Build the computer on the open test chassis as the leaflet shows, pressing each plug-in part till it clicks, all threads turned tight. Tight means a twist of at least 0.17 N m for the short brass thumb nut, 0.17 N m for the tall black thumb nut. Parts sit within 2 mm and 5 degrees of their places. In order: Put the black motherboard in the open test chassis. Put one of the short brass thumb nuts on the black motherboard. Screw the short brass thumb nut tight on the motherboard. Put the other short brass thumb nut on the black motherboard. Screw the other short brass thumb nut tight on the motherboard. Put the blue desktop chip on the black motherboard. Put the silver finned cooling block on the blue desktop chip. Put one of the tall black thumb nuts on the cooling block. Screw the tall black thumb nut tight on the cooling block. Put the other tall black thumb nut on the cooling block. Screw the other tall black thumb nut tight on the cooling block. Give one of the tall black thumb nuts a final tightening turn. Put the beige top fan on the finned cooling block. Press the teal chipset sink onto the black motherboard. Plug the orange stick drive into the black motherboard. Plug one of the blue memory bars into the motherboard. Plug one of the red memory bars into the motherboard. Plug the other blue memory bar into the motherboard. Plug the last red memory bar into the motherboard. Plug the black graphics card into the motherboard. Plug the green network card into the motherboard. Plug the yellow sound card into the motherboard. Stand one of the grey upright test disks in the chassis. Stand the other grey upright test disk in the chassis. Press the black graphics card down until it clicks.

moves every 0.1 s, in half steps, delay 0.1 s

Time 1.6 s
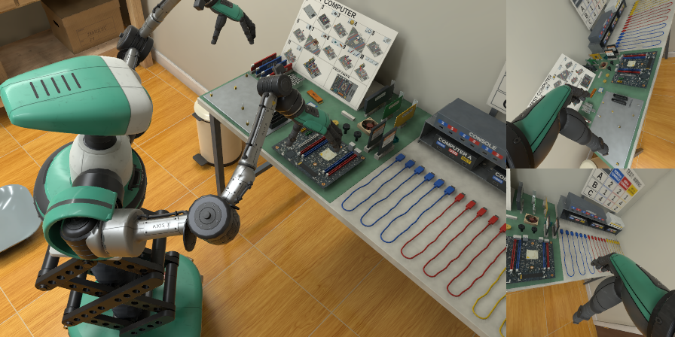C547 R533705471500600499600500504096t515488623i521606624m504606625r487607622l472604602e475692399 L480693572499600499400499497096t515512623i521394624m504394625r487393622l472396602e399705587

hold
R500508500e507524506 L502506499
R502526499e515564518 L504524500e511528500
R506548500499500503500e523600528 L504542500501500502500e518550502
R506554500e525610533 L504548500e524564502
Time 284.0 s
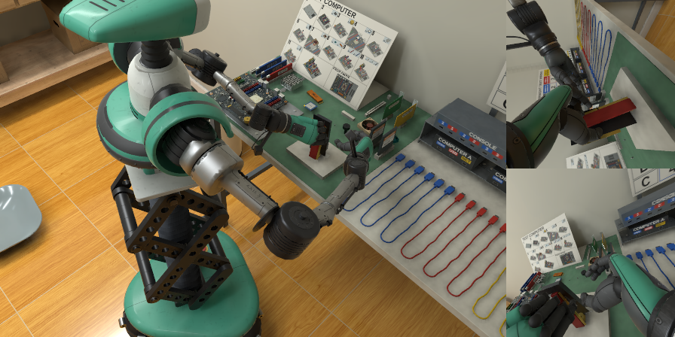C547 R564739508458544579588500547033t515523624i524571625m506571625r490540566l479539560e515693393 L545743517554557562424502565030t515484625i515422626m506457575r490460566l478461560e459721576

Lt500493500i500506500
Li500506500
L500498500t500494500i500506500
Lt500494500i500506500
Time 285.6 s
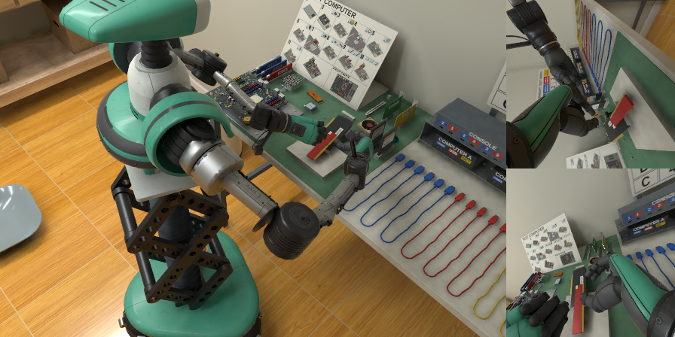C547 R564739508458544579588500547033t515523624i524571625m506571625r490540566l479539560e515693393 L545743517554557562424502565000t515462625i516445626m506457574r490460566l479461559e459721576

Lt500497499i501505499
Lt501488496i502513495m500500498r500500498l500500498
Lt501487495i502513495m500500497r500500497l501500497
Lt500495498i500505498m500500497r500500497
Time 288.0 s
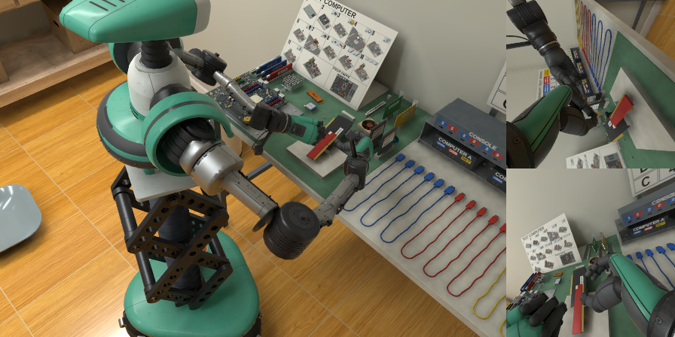C547 R564739508458544579588500547033t515523624i524571625m506571625r490540566l479539560e515693393 L545743517554557562424502565000t514462624i518451625m506457569r490459561l479460555e459721576

Li500499500m500500501r500500501
hold
Lt500496498
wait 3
L495492498t500497499i500497500
L487482494t500505500i499489502m500500502r500500502l500500502
L474464493499500503500t500514500i498477503m500500504r500501503e506492504
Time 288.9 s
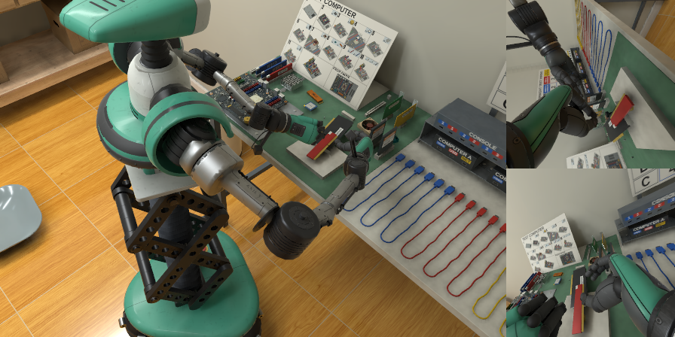C547 R564739508458544579588500547033t515523624i524571625m506571625r490540566l479539560e515693393 L543741516554557562424502565000t514464624i517448626m506457570r490459562l479460556e459721576

L463452493495500504500t500516500i498476502m500500505r500501503e505490509
L457452505485500512500i498481500l500500502
L455462521476500522500t500505500r500500502
L458474535470500528500t501500500i499499498
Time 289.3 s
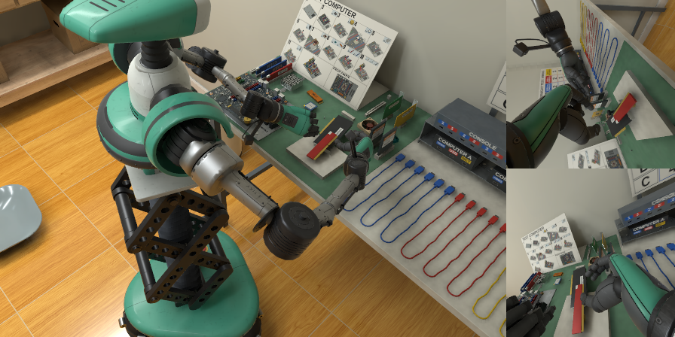C547 R564739508458544579588500547033t515523624i524571625m506571625r490540566l479539560e515693393 L535733517549567556424501565021t514478624i515427627m506457574r490460565l478460558e458719580

L464484541467502532500l501500501
L467490542463502533500
L466490545463500533500
L466490551463500531500t500499501
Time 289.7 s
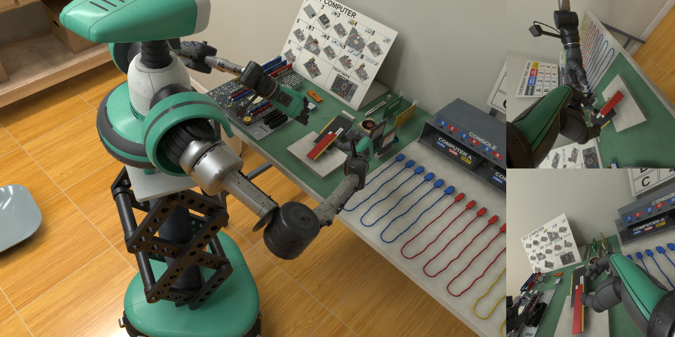C547 R564739508458544579588500547033t515523624i524571625m506571625r490540566l479539560e515693393 L526731526529590533425500566020t515477624i515428626m506457574r491460566l479460559e449717589

L465492560464500530500
L467494583469498527500
L471496605474496523500
L476498618481494518500
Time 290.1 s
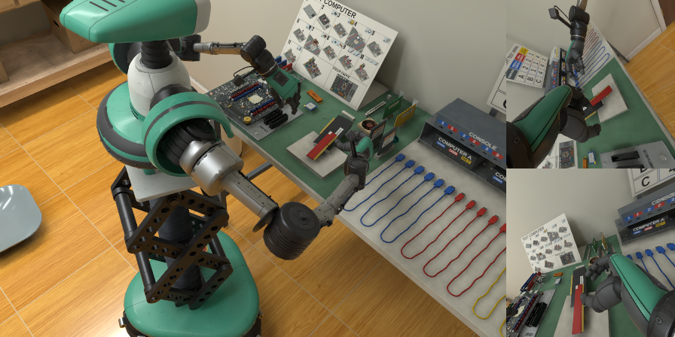C547 R564739508458544579588500547033t515523624i524571625m506571625r490540566l479539560e515693393 L520730539514598516424500565019t515476625i515428626m506457574r491460566l479460559e435712599

L479500619485494512500
L481500618489494511500
L481500618489494511500
L479500619489492511500t500499500
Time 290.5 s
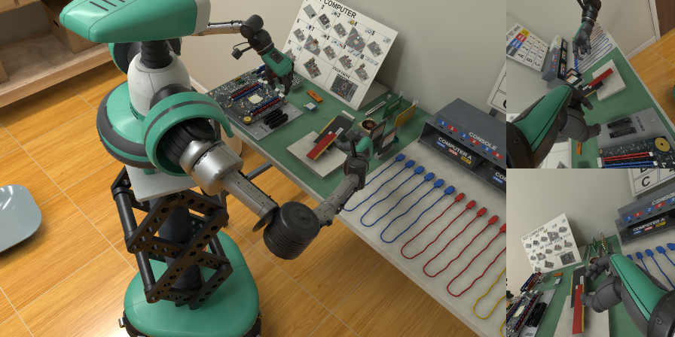C547 R564739508458544579588500547033t515523624i524571625m506571625r490540566l479539560e515693393 L516730564505600507421500562019t515476625i515428626m506457574r491460566l479460559e420702606

L474500617490492508500
L463500612492492507500
L451498608494492507500e437430513
L440496602495490504500e430402512
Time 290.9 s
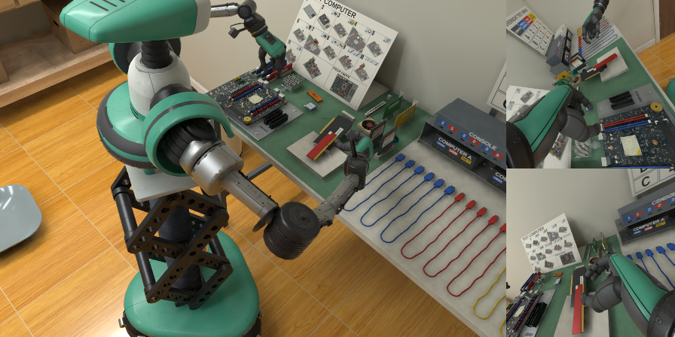C547 R564739508458544579588500547033t515523624i524571625m506571625r490540566l479539560e515693393 L508730587500600500418500557018t515476625i515428626m506457574r491460566l479460559e407691610

L430494593497490503500
Re500502500 L428496576499492503500e447332494
R500498500 L429492567501492502500e463344480
L424490569501490502500
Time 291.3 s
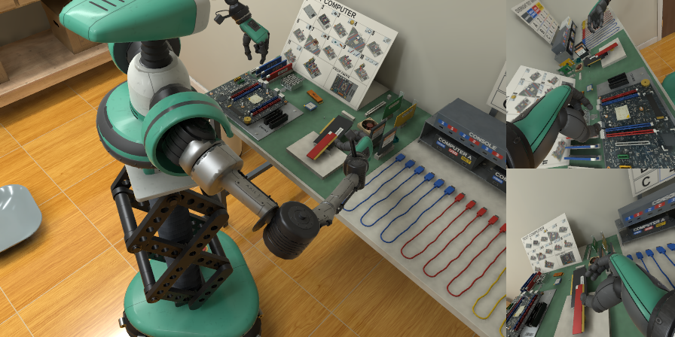C547 R564739508458544579588500547033t515523624i524571625m506571625r490540566l479539560e515693393 L494729604499600499414500551018t515476625i515428626m506457574r491460566l479460559e396660609

L417492574500488500500
L419494569500490500500
L431496560501492502500
L448496543499494503500
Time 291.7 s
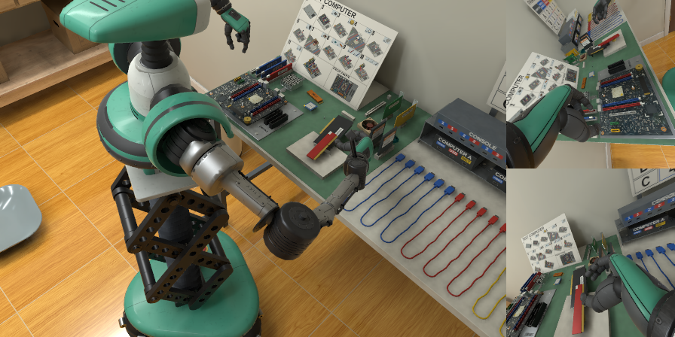C547 R564739508458544579588500547033t515523624i524571625m506571625r490540566l479539560e515693393 L479728618499600499410500545018t515476625i515428626m506457574r491460566l479460559e388648602

L468498527499496503500
L483498513
L493500505
hold
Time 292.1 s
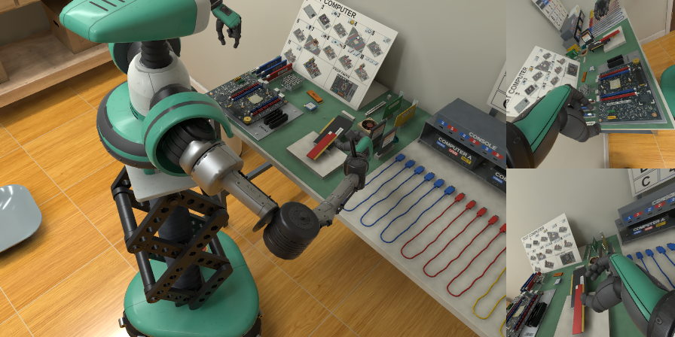C547 R564739508458544579588500547033t515523624i524571625m506571625r490540566l479539560e515693393 L474727622499600499410499543018t515476625i515428626m506457574r491460566l479460559e386647601

L500500500
hold
Rt500499501i500502501m500499499
Rt500491502i499511502m499489492
Rt500479502i497520502m499478477
Rt500472499i494526499m499478463
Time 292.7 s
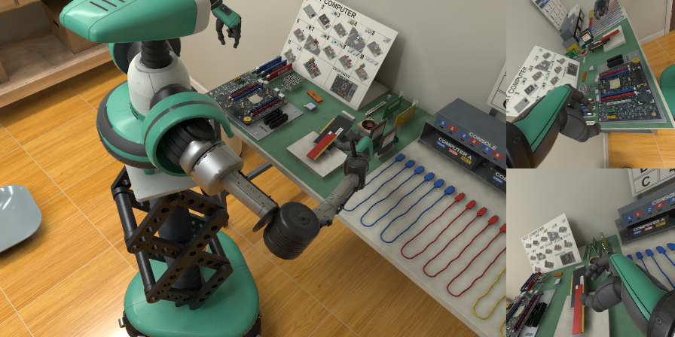C547 R564739508458544579588500547042t515514626i523582628m507558615r490540566l479539560e515693393 L474727622498600499410499543018t515476625i515428626m506457574r491460566l479460559e386647601

Rt501477498i495522497m499485460
Rt500484497i495516496
hold
Ri498503499m501500496
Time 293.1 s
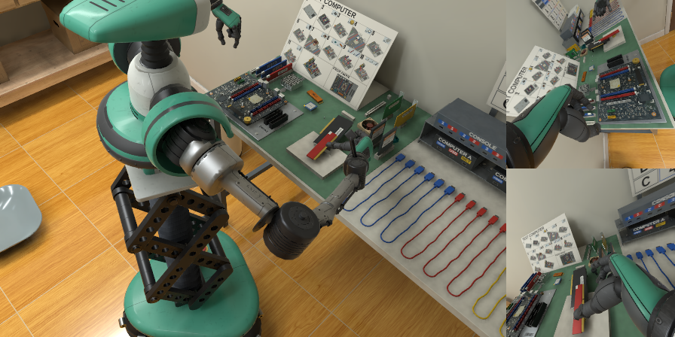C547 R564739508458544579588500547069t515490624i517604624m506544577r490540566l479539560e515693393 L474728622498600499410499543018t515476625i515428626m506457574r491460566l479460559e386647601

Rt500499500i498500500
R500492500t500506501i498494501
R500484500t500511501i499489501
R498472501499496496500t500514501i500488501
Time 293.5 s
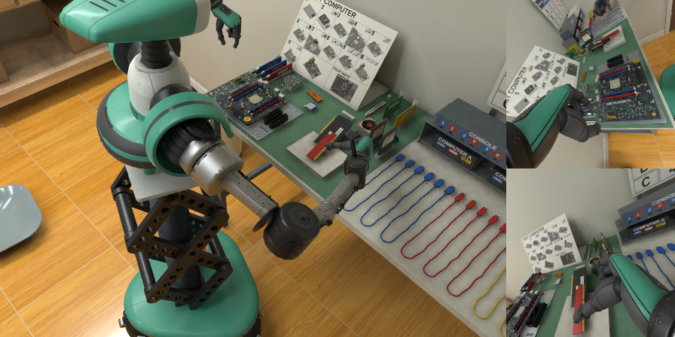C547 R564737508458544579588500547064t515492624i515599625m506544574r490540566l479539560e515692393 L474728622498600499410499543018t515476625i515428626m506457574r491460566l479460559e386647601

R495464504495486491500i500487500
R495470508488472485500t500506499i500487500
R492492514483458477500t500504498i500488500
R487508518479446472500t500509499i500495500
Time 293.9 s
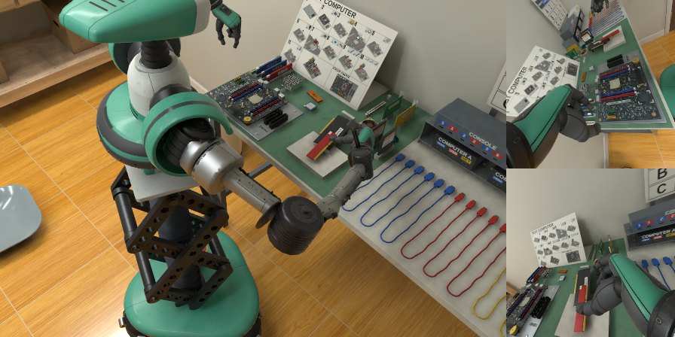C547 R562733509448557564575494566042t515505624i515581625m506544574r490540566l479539560e518689396 L474727622498600499410499543018t515476625i515428626m506457574r491460566l479460559e386647601

R484512519475440469500t500512500i500495500
R484512519477440466500t500507500i500492499m500500499r500500499
R482514520478440465500t500501500i500498500m499500500r499500500
R480514520480438465500t500499500i500499500
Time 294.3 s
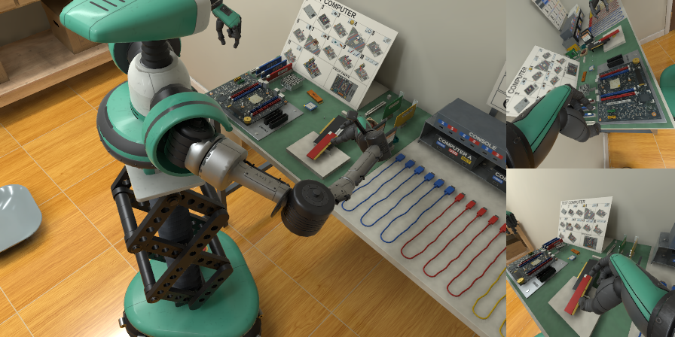C547 R558737512444578529538493592032t515513624i515576625m506544574r490540566l479539560e526689408 L474727622498600499410499543018t515476625i515428626m506457574r491460566l479460559e386647601

R477514519484438463500t501510499i501491499m500500499r500500499l500500499
R477514519490440461500t500502500i500501500m501500500r501500500l501500500
R477516517495440459500t500501500
R476516515502438459500m500500501r500500501l500500501e510492539
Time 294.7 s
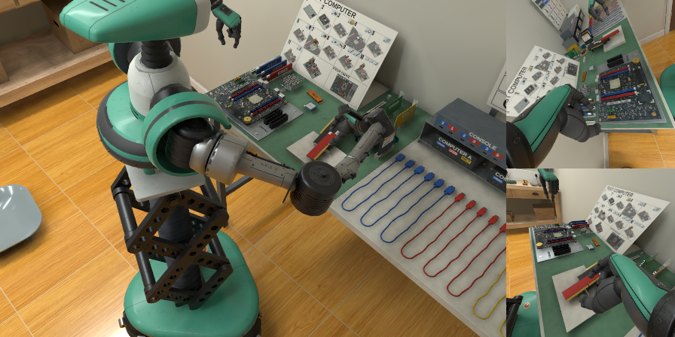C547 R555740514458591505499495600028t515517624i515575625m507544574r491540566l479539559e530688420 L474728622498600499410499543018t515476625i515428626m506457574r491460566l479460559e386647601

R475516514507438461500e507494529
R475514514511440462500e504498522
R475518512511440462500e502504516
R476516511513442461500e502502512
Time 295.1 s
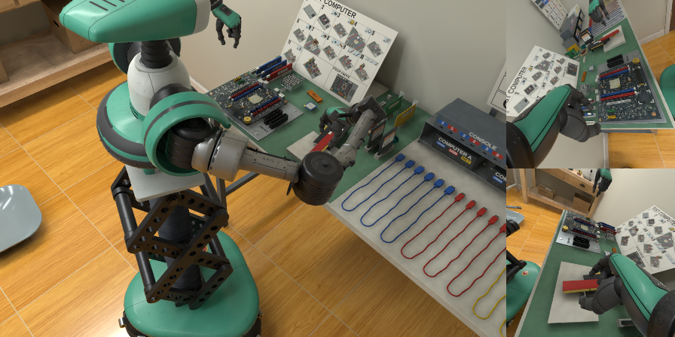C547 R551744517485599498455495589030t515516624i515578625m506544574r490540566l478539560e531688425 L474727622498600499410499543018t515476625i515428626m506457574r491460566l479460559e386647601

R478516508512444463500
R481522507508456471500
R487538505506470483500
R494544500503484490500
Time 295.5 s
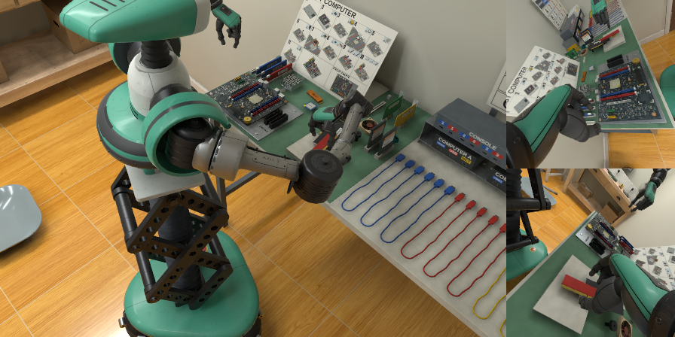C547 R548749518506600504429501570030t515516624i515578625m506544574r490540566l478539560e531689427 L474727622498600499410499543018t515476625i515428626m506457574r491460566l479460559e386647601

R497536499
R500520500
hold
hold
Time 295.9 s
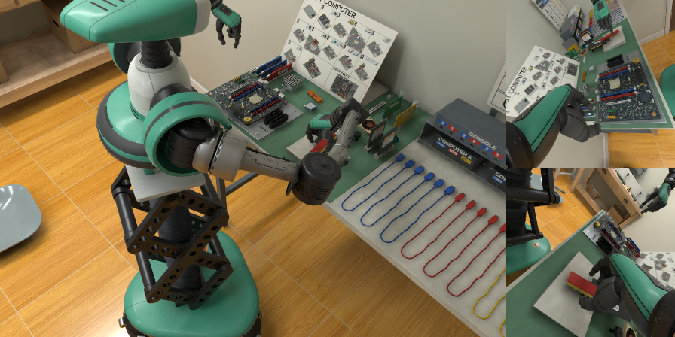C547 R547755518507600504427503568030t515516624i515578625m506544574r490540566l478539560e531691428 L474727622498600499410499543018t515476625i515428626m506457574r491460566l479460559e386647601

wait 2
R500500500
R500504500502500499500
R498508501
R498510501499500498500
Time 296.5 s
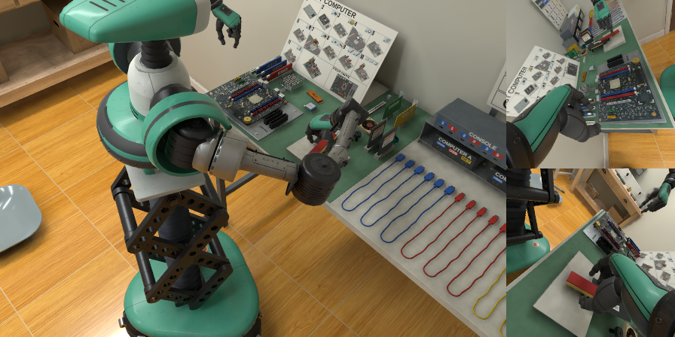C547 R547756518508600505427502568030t515516624i515578625m506544574r490540566l478539560e530692427 L474728622498600499410499543018t515476625i515428626m506457574r491460566l479460559e386647601

R497510503499500498500
R497512503
R498512501501500497500
R498512501
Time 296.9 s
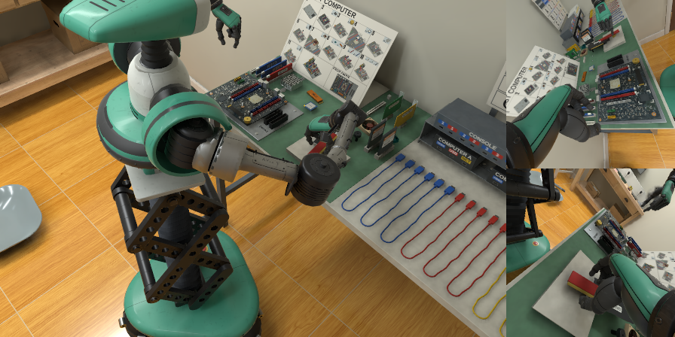C547 R547758519509599505427503568030t515516624i515578625m506544574r490540566l478539560e530693428 L474728622498600499410499543018t515476625i515428626m506457574r491460566l479460559e386647601

R498510501
R500512500
R500510500
R500510500
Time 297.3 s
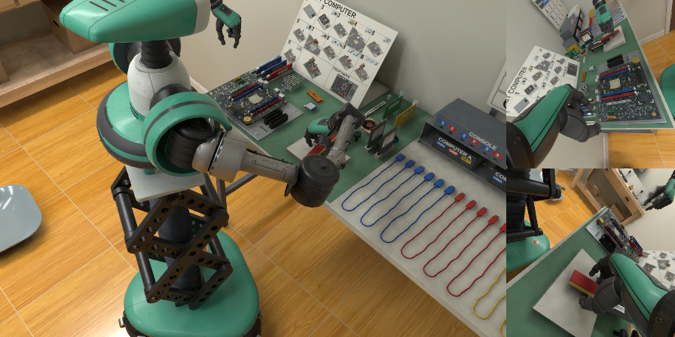C547 R547760519509599505427504568030t515516624i515578625m506544574r490540566l478539560e530694428 L474728622498600499410499543018t515476625i515428626m506457574r491460566l479460559e386647601

hold
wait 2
R500500500
R500502500t500503500i500498500
Rl501500499
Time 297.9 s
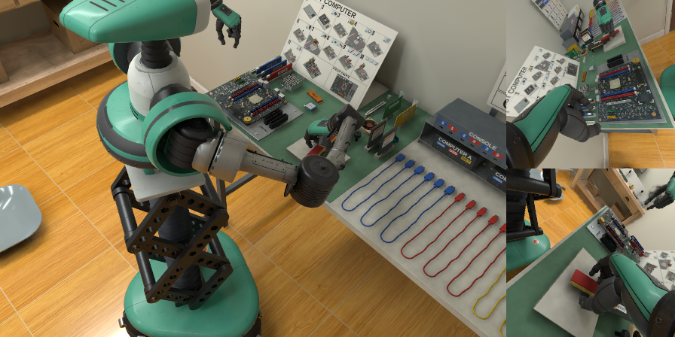C547 R547761519510599505427504568029t515516624i515577625m506544574r490540566l478539560e530694428 L474727622498600499410499543018t515476625i515428626m506457574r491460566l479460559e386647601

Rt500510499i500491499m500500498r500500498l501500498
Rt500501500i500499500m500499500r500500499l501500500
Rt500506499i500494499m500500499r500500499l500500499
Rt500499501i500500501m500500501r500500501l500500501
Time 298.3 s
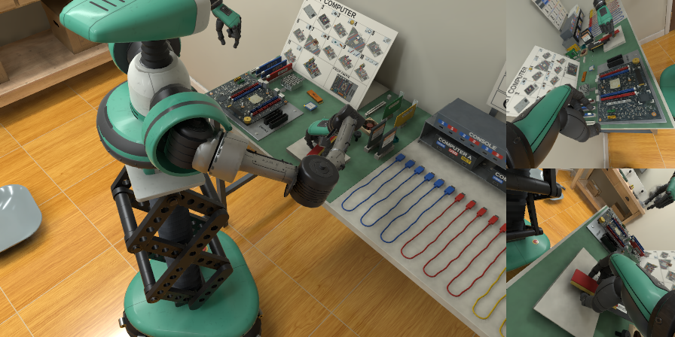C547 R547761519510599505427504568021t515522624i515573625m506543574r490540565l479539559e530694428 L474728622498600499410499543018t515476625i515428626m506457574r491460566l479460559e386647601

Rt500502501i500497501
Rt500502501i500497501
Rt500505500i500495500
Rt500506500i500494500
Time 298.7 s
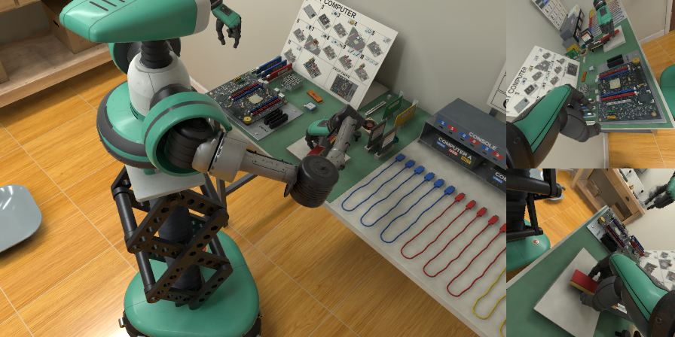C547 R547761519510599505427504568018t515524625i515570626m506543574r490540566l479539560e530694428 L474728622498600499410499543018t515476625i515428626m506457574r491460566l479460559e386647601

Rt500506499i500494499
Rt501513496i502486496m500500497r500500497l500500498
Rt502520494i503479493
Rt502521494m500500497r500500497l501500497
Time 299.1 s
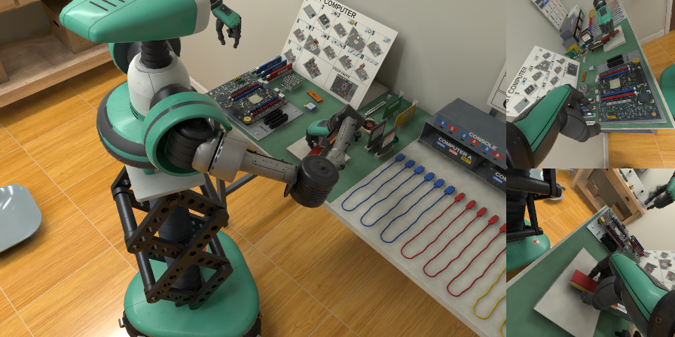C547 R547761519510599505427504568016t515525624i515568626m506543572r490540565l479539559e530694428 L474728622498600499410499543018t515476625i515428626m506457574r491460566l479460559e386647601

Rm500500497r500500497l501501497
Rt501511496i501491497m500500497r500500497
Rt500506498m500500497r500500497l500500498
Rt500506498i501494498m500500497r500500497l500500498
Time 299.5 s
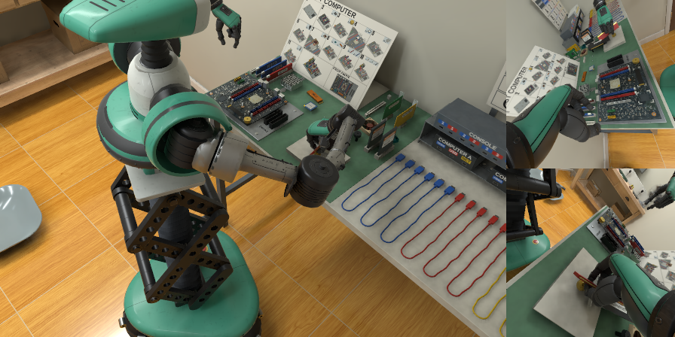C547 R547761519510599505427504568000t517542620i517552621m506544569r490540561l479540555e530694428 L474728622498600499410499543018t515476625i515428626m506457574r491460566l479460559e386647601

Rt500507498i501493498m500500497l500500498
Rt501508498i501492498m500500497r500501497l500501498
Rm500500497l500501498
Rt501510497i502491497m500501498 Le490518502
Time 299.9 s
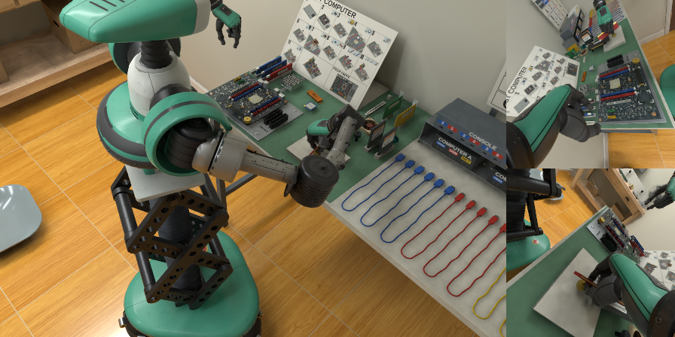C547 R547761519509599505427503568000t516542621i517551622m507544565r490541557l479541552e530694428 L474727622498600499410499543018t515476625i515428626m506457574r491460566l479460559e386647601

Ri502490496m500501498r499501499l500501499 L500500500e484528502
Rt501511496m500501499l500501499 Le486532503
Ri501489496r499501499 L500498500500498500500t500497500i500502500e487526500
R499502498r500502499 L500490500t500496499i500503499e491516499
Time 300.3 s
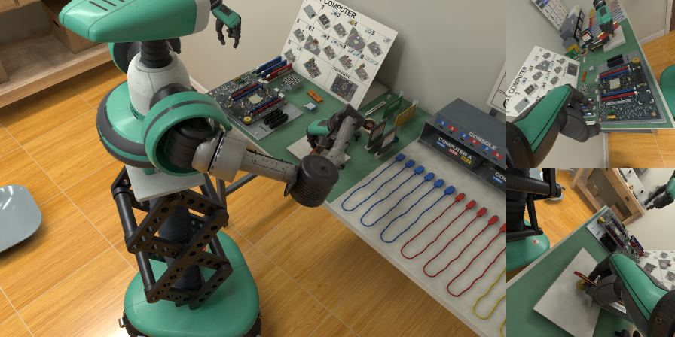C547 R547761519510599505427503568000t516542622i518551622m507545563r490542557l478542551e530694428 L474728622499600499410499543018t515476625i515428626m506457574r491460566l479460559e383653602

L503478497t500490498i501509498m500500498r500500498l500500498e493508498
Rt501512495i502489495 L514468486t500499500i500501500m500499500r499500500l500501500
Ri502488495 L530466472499502503500t501494499i501505499m500500499r500500499l500500499
L556484449498504505500t499504501i499497501m500500501r500500501l500500501
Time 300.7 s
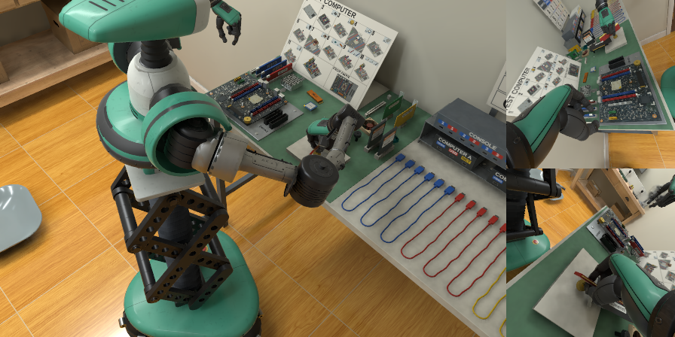C547 R547761519510599505427504568000t515542622i517551623m507545563r490543556l478542551e530694428 L476723620499600499409499542010t515469624i516433625m506456573r490460565l479461559e383654602

L579506427497504508500t500497499i500502499
L593518413497504508500t499504501i499497501
L597520410497504508500
Rt502513495 L596520408496504506500t500504501
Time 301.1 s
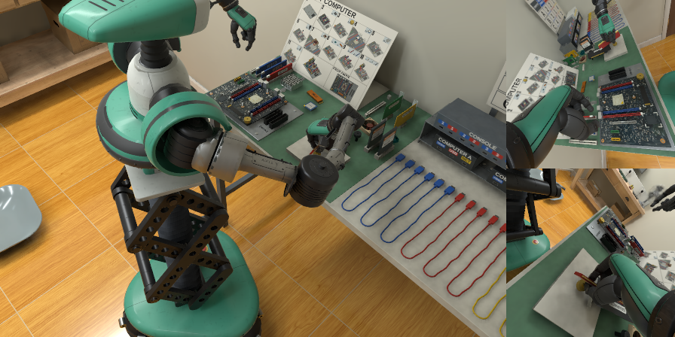C547 R547761519509599505427503568000t515542622i517551623m507545563r490543556l478542551e530694428 L494724603492600496411494546011t515471624i515432626m506457574r490460566l479461559e395667609

L598520408496504506500
L598518408497504508500
L598520408497504508500
L598520408497506508500e624568483
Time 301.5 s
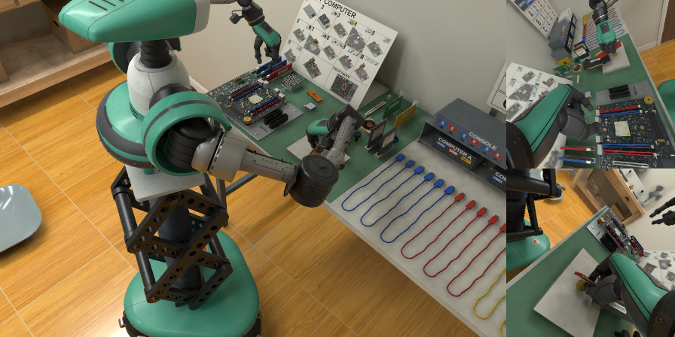C547 R547761519510599505427504568000t515542622i517551623m507545563r490543556l478542551e530694428 L513728584486599494413491549014t515473625i515431626m506457574r490460566l479461559e418690611

Re503494501 L598520408497506508500
L595520406498506507500
L595520406498504507500
L595522406497504508500
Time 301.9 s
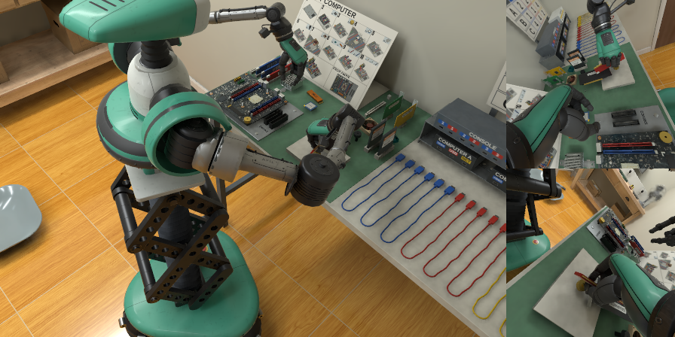C547 R547761519510599505427504568000t515542622i517551623m507545563r490543556l478542551e530693428 L530732567480598493416487553014t515473625i515431626m506457574r490460566l479461559e444698603

L596522408496506506500
L596522408498506505500
L594522409498506507500
L591522412498506507500
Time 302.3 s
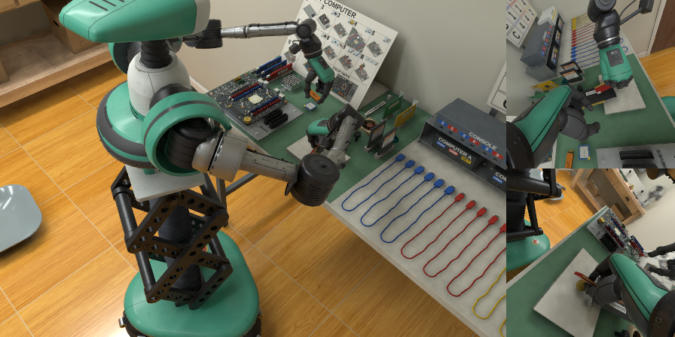C547 R547761519510599505427504568000t515542622i517551623m507545563r490543556l478542551e530693428 L552736546473596492419482556014t515473625i515431626m506457574r490460566l479461559e467700587

L583524420498504505500
L561534441499502503500
L536544465498502501500
R500504500 L515544488
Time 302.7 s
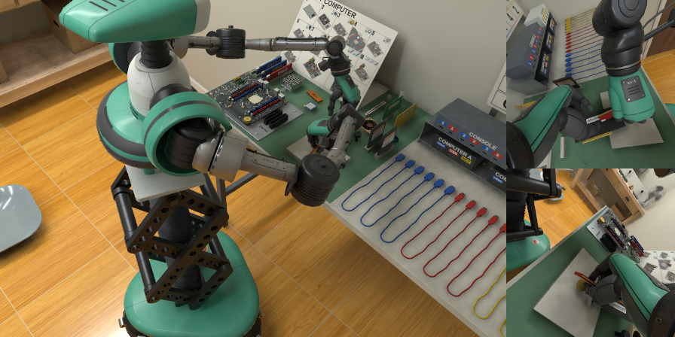C547 R547761519509599505427503568000t515542622i517551623m507545563r490543556l478542551e530693428 L565742532469595492422479559014t515473625i515431626m506457574r490460566l479461559e481697570

L504534500
L501518504
hold
hold
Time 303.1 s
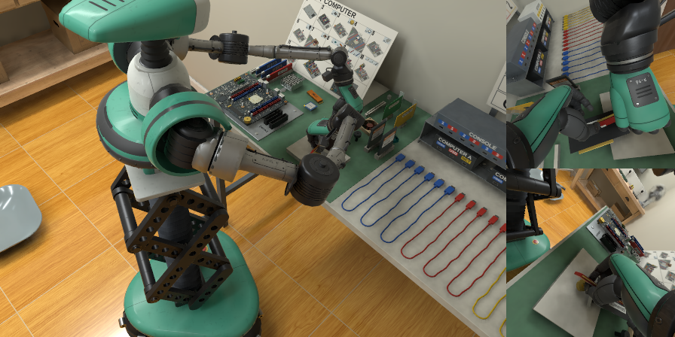C547 R547761519510599505427504568000t515542622i517551623m507545563r490543556l478542551e530693428 L565747532470595491422480559014t515473625i515431626m506457574r490460566l479461559e481698569

L500500500
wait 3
L498500501501498502500
L494498500
L492498501503498503500
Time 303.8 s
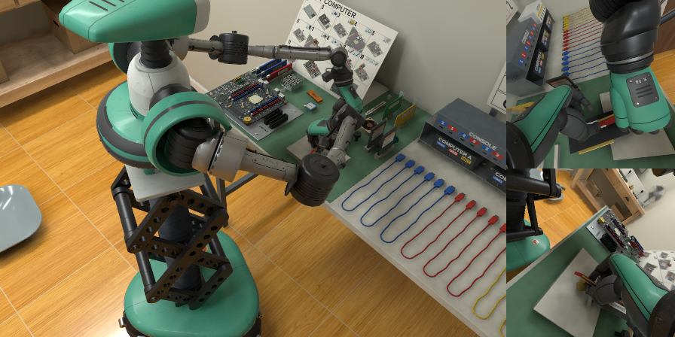C547 R547761519510599505427503568000t515542622i517551623m507545563r490543556l478542551e530693428 L565747532469595491421480558014t515473625i515431626m506457574r490460566l479461559e480699570

L490498502503498503500
L490500502503496503500
L491504499
L493506498501498502500
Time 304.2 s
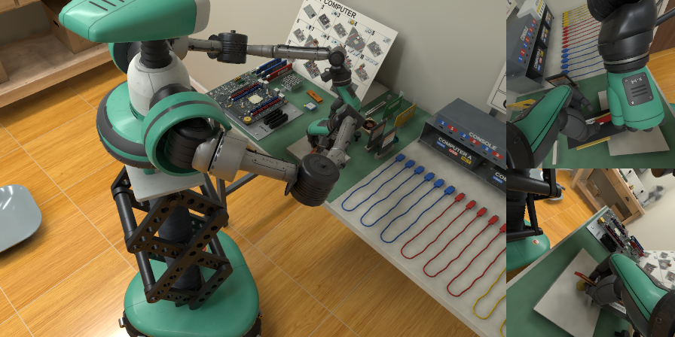C547 R547761519510599505427503568000t515542622i517551623m507545563r490543556l478542551e530693428 L563747533468594493420477556014t515473625i515431626m506457574r490460566l479461559e479699571

L493508498
L496510500
L496512500
L497512499
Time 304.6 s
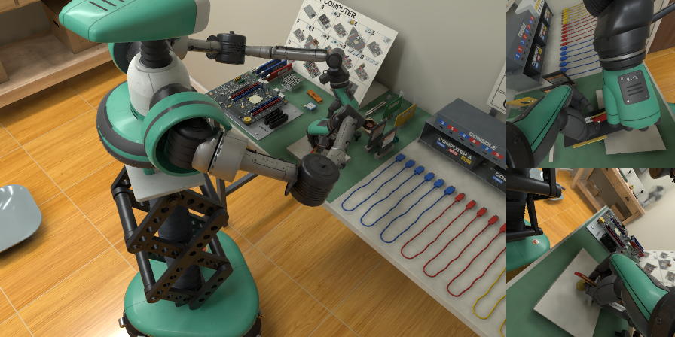C547 R547761519510599505427504568000t515542622i517551623m507545563r490543556l478542551e530693428 L562749532467594492420477556014t515473625i515431626m506457574r490460566l479461559e478701572

L496510500
L496510500
L496512500
L497512499
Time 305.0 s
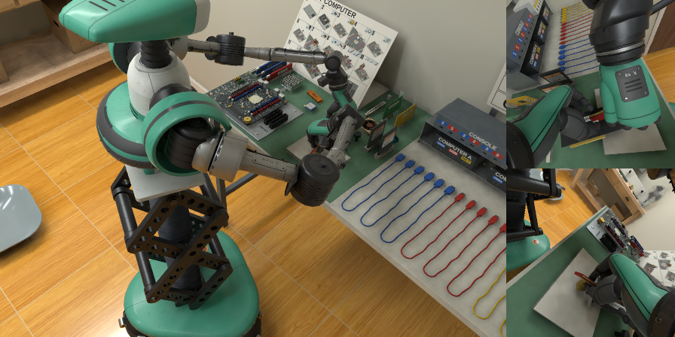C547 R547761519510599505427504568000t515542622i517551623m507545563r490543556l478542551e530693428 L561751532467594492420477556014t515473625i515431626m506457574r490460566l479461559e477702572

L497510499
L497508499
L498506501
L500502500
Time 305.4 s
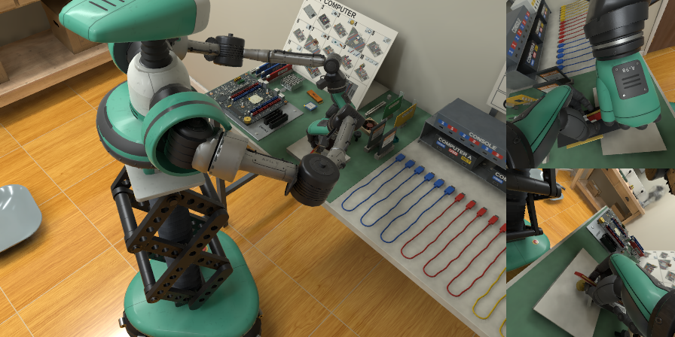C547 R547761519510599505427503568000t515542622i517551623m507545563r490543556l478542551e530693428 L560753532467594492420477556014t515473625i515431626m506457574r490460566l479461559e477703572

Le501494504
hold
hold
hold
